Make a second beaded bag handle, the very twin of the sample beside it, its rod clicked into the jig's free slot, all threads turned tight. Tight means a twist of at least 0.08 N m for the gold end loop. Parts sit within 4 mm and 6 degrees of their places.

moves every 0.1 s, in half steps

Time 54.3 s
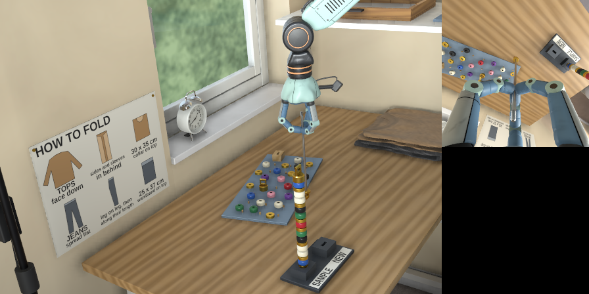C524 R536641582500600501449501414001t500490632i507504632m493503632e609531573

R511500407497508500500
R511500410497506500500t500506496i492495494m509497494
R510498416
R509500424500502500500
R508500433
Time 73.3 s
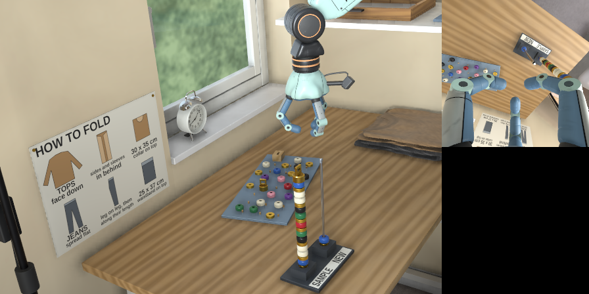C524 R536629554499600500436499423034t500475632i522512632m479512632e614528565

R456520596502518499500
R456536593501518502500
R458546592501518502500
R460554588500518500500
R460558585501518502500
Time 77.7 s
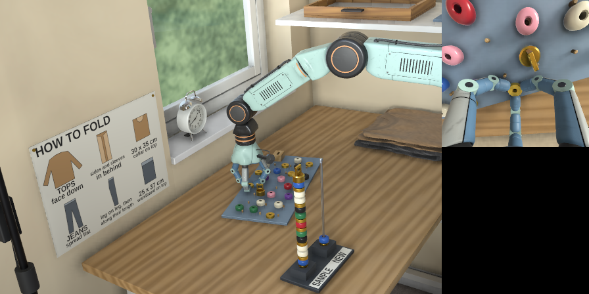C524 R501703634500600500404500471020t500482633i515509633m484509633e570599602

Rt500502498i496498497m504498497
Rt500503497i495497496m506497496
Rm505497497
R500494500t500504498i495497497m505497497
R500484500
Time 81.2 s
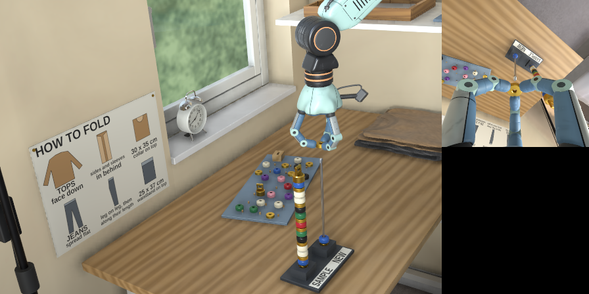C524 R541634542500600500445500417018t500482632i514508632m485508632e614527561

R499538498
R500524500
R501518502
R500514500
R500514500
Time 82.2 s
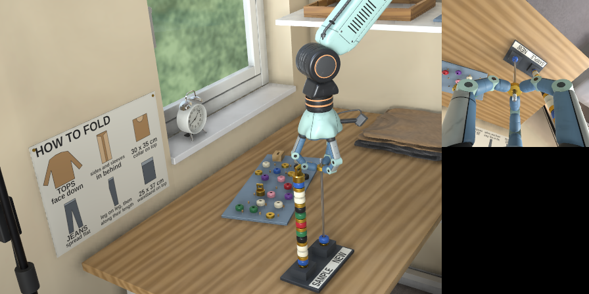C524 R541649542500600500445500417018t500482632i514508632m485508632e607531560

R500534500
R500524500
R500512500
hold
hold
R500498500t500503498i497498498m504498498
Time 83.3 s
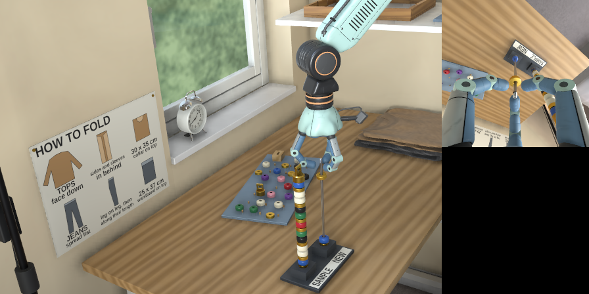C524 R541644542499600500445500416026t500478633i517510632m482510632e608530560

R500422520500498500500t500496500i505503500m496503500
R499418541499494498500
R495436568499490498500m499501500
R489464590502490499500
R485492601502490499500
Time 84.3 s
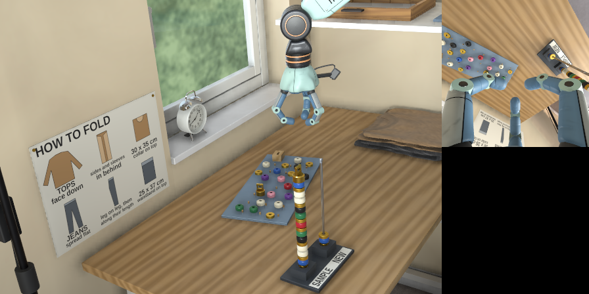C524 R535636587500600499461499408034t500475632i522513632m478512632e611530574

R479546596501490502500
R480548594501490502500
R482552593502488499500
R481552592503488500500
R479554590501488502500
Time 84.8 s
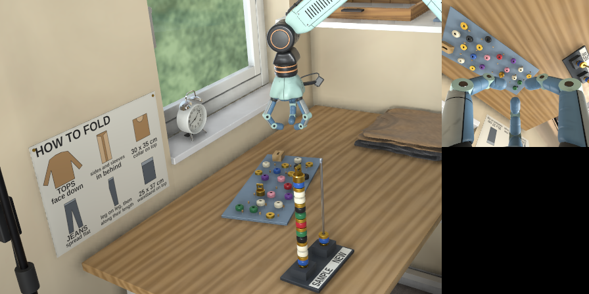C524 R530649613500600499472499404034t500475632i522513632m478512632e600539585

R479556590501488502500
R478558589501490502500
R480558587501490502500
R478560586503488500500
R478562586503488500500
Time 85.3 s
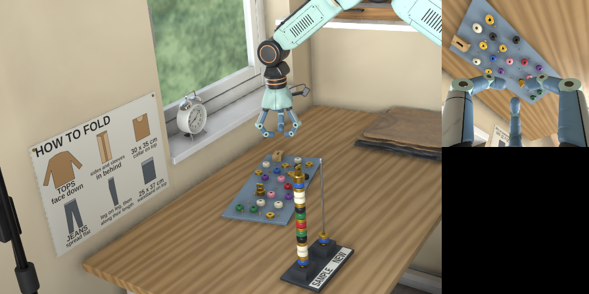C524 R525665637501600499482499402034t500475632i522513632m478512632e590555599

R476566585501488502500
R474566584501488502500
R475568581501488502500
R474568577501490502500
R476562567501492502500
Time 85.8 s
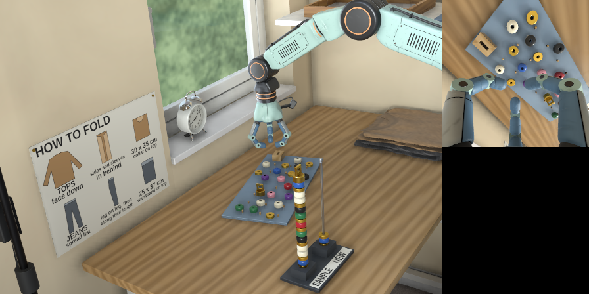C524 R519683659501600499493499400034t500475632i522513632m478512632e582579612

R478556553
R479546535
R482536519
R489520509
R497508502
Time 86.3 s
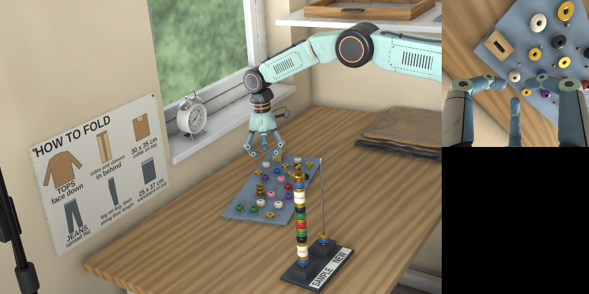C524 R515692666500600499494499400034t500475632i522513632m478512632e580598617

hold
hold
R500518503
R501536504500498500500
R501544504
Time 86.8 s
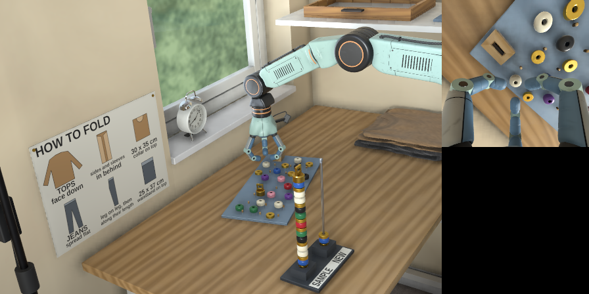C524 R515697667500600499494499400034t500475632i522513632m478512632e579601618

R500540503
R500530500
R500520500
R500514500
R500510500
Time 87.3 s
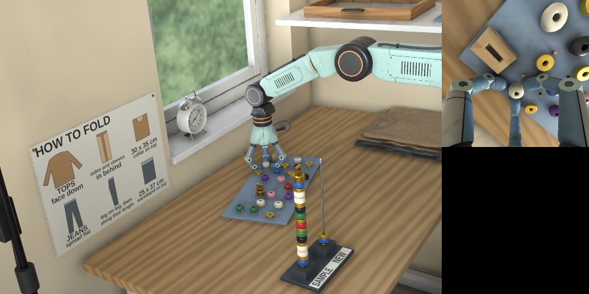C524 R515703667500600499495499400034t500475632i522513632m478512632e579607618

R500504500
hold
Ri500500501m500500501
hold
Rt500505501i496498501m504498501
hold
Ri496497500m504498500
Rt500504500i495497500m505497500
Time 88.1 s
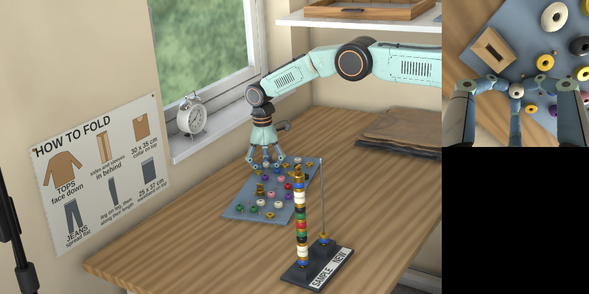C524 R515703667500600500495500400027t500480633i519511633m481511633e579607618

Ri495497500m505497500
Rt500503500
Rt500503500i495497500m502499500
Rt500500499i497499498m503499498
Rt500502497i495498496m505497496
Ri495497496m506497496
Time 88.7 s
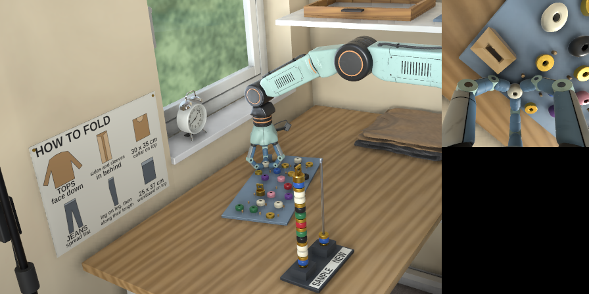C524 R515703667500600500495500400020t500482632i515508632m484509632e579607618

Rt500503498
R500494500i496498498m505498498
R500484500
R501466494
R505450483
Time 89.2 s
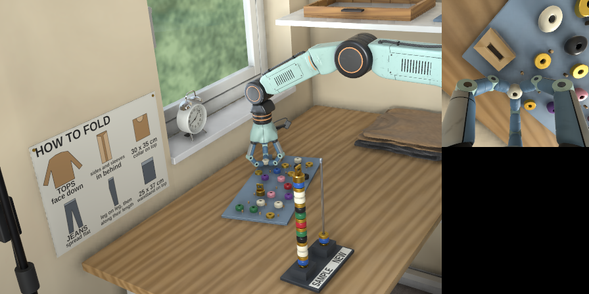C524 R516701667500600500494500400019t500482631i515508632m485508632e579603618

R507432464500502500500
R512424444500504500500
R516424429502508499500
R519428421499512498500
R518432417499514498500
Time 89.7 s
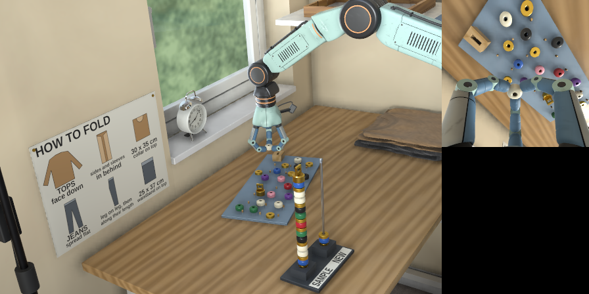C524 R519681651499600500489500401019t500482631i515508632m485508632e582575609

R519436414499512498500
R521438410499512498500
R519440408499512498500
R519444408499514498500
R519446408499514498500
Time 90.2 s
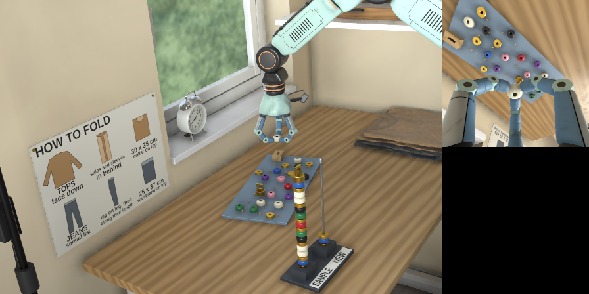C524 R524664627499600501477501403019t500482631i515508632m485508632e589553595

R520448406499512498500
R521450404499512498500
R521452404499512498500
R520452406499514498500
R520454403499514498500
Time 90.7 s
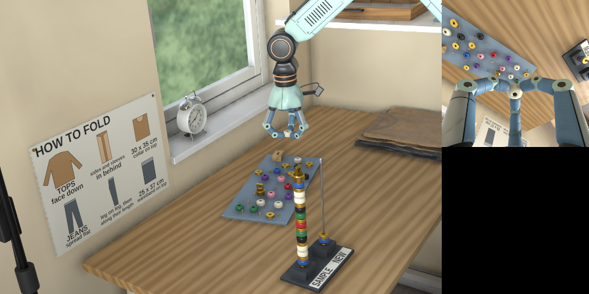C524 R529650601499600501465501406019t500482631i515508632m485508632e599539581

R520456403497512500500
R522458401497512500500
R522462401499512498500t500502499m505497497
R520464400499512498500
R520464400499514498500
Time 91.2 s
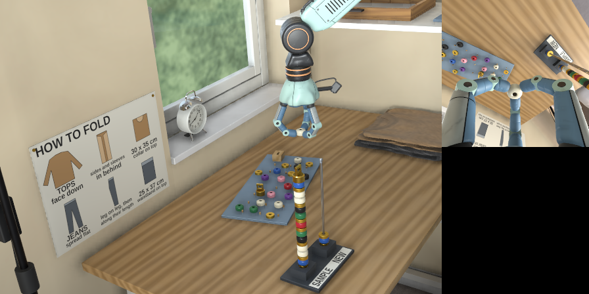C524 R535639574499600501454500411019t500482632i515508632m485508632e609530570

R522468399499514498500
R520472400497512500500
R518480407497508500500
R517486418499506498500
R512492437499504498500
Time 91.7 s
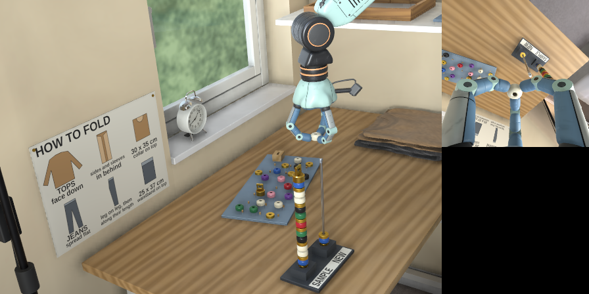C524 R540633548500600501446501416019t500482632i515508632m485508632e615527563

R507496457
R504500479
R502500493
hold
hold
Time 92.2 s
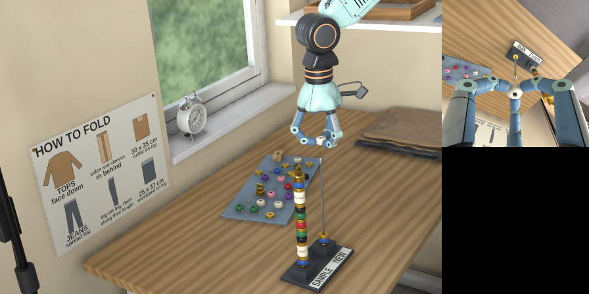C524 R541632542500600500445500416019t500482632i515508632m485508632e615527562

R497524500
R496544498
R497542500
R500526500
R500516500
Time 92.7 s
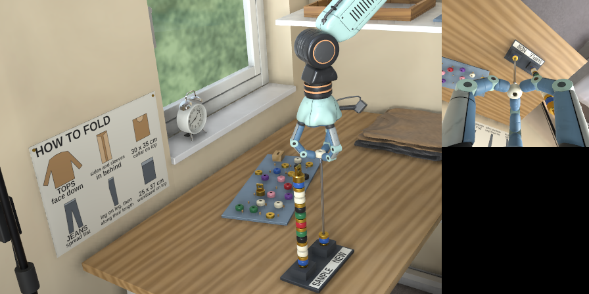C524 R541641542500600500445500416019t500482632i515508632m485508632e611529561

R500514500
R500514500
R500516500
R500524500
R500532500
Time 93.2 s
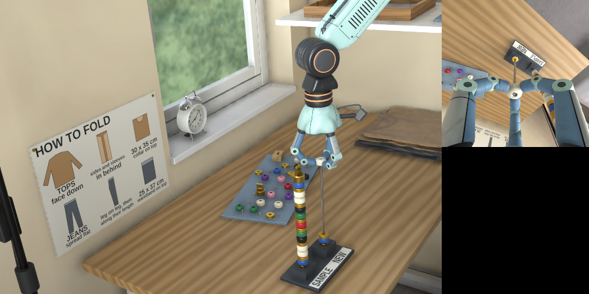C524 R541646542500600500445500416019t500482632i515508632m485508632e608530560

R500538500
R500540500
R500536500
R500526500
R500514500
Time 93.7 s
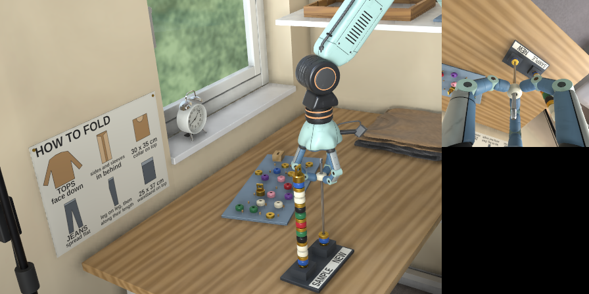C524 R541654542500600500445500416019t500482632i515508632m485508632e603533559

hold
hold
R501498502t500502500i497498498m503497498
R501494502t500501500i499499499m501499499
R501482502t500499500i501501500m499501500
R500468500t500497499i503502500m498502500
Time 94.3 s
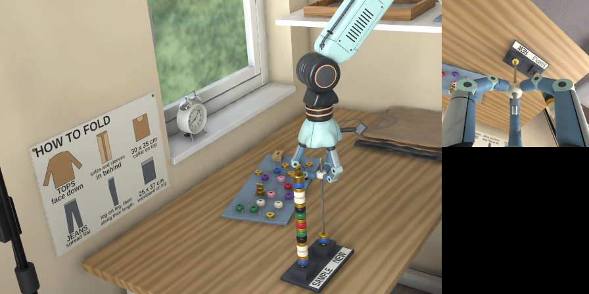C524 R541652542500600500445500416021t500481632i516508632m484509632e604533559

R500452500t500495500i504503500m496503500
R500440503500502500500t500494500i506504500m494504500
R496424511500510500500t500496500i504503500m496503500
R490420526500518500500t500498500
R479446555500522500500
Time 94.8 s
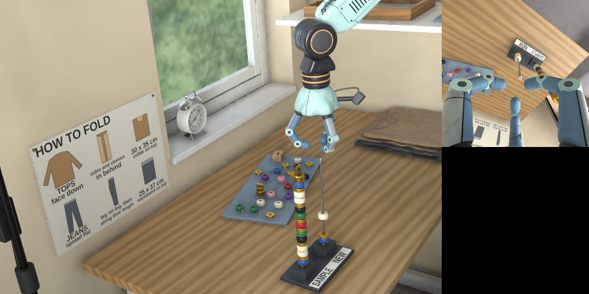C524 R539634547499600500438499422034t500475632i521512632m479512632e613528562

R469484578499524498500t500500501i500500501
R464520584500524497500
R466542583502524499500
R469556578501524502500
R471562573501524502500
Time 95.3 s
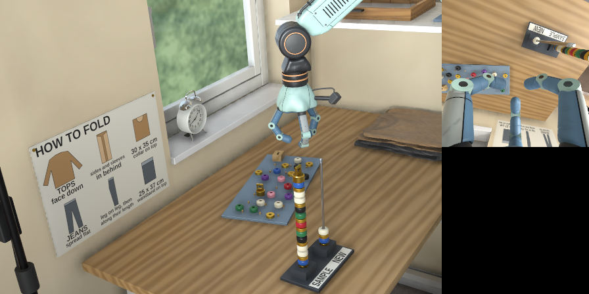C524 R531641567500600499423500436034t500475633i521512633m479512632e606532568

R473568569501524502500
R472572568501524502500
R474574564503522500500
R477576561503522500500
R477580559501524502500
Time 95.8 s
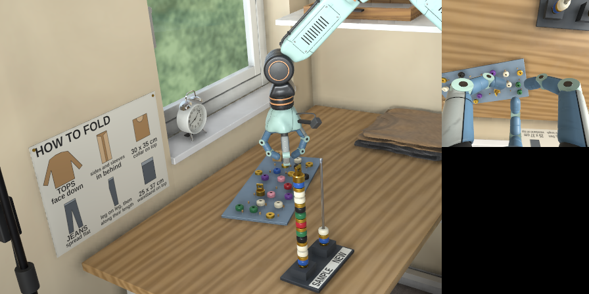C524 R525660585501600500411501455034t500475633i521512633m479512632e592543576

R478580556501524502500
R480584552500524500500
R482584545501522502500
R486580534501520502500
R491568525501514502500
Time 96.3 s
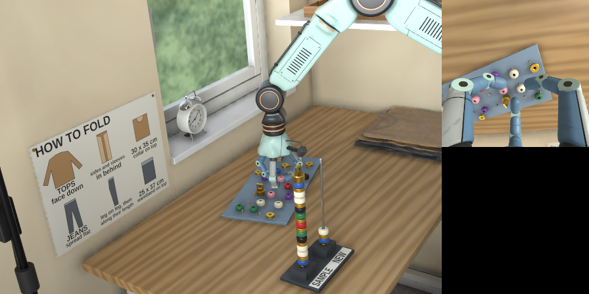C524 R520683598501600500403501475034t500475633i521512633m479512632e580559584

R494554515501508502500
R498538507
R498520501
R500506500
hold
hold
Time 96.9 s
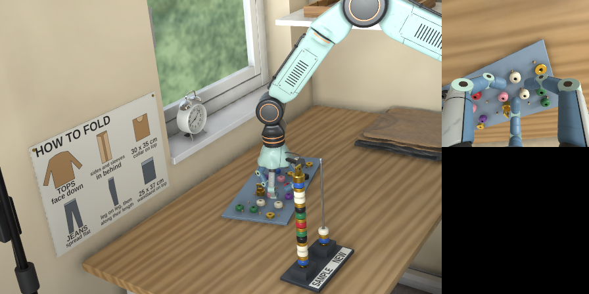C524 R519692601500600500402500478034t500475633i521512633m479512632e576565586

R500518503
R501538504
R500544503
R500538500
R502530499
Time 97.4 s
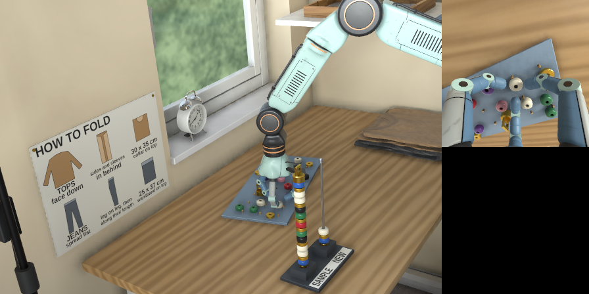C524 R519700601500600500402500478034t500475633i521512633m479512632e574571587

R500520500
R500514500
R500510500
hold
hold
Rt500505500i496498500m504498501
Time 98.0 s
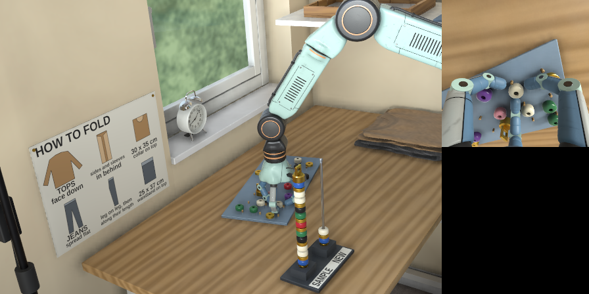C524 R519703601500600500402500478033t500475633i521512632m479512632e573573587

hold
Rt500505500m504498500
Rt500504500i496498500m504497500
Rt500503500i496498500m504497500
Rt500503500i496498500m504497500
